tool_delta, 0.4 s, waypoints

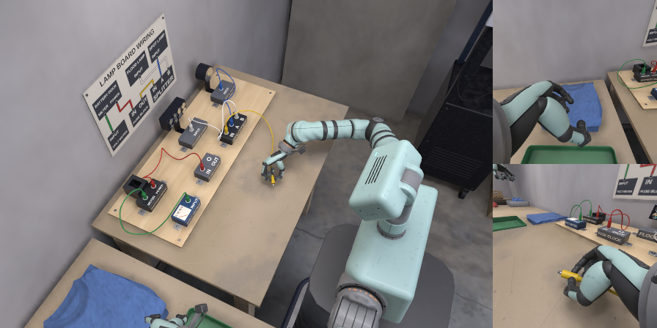R 90 1213 779, 1 74 -68, -100 -2 -5, 2, tips 14 27 91, 15 47 93, 6 37 56. L -197 1037 264, 1 83 56, 100 0 -2, 24, tips 14 -14 90, 13 -64 91, 5 -37 62. Base. Camera 2120, 0 82 58, 100 0 0

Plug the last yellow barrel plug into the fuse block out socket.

R522518464498480475498t503515492i504484488m500500498 L500500500500500500501t500500500i500500500m500500500 B500500500
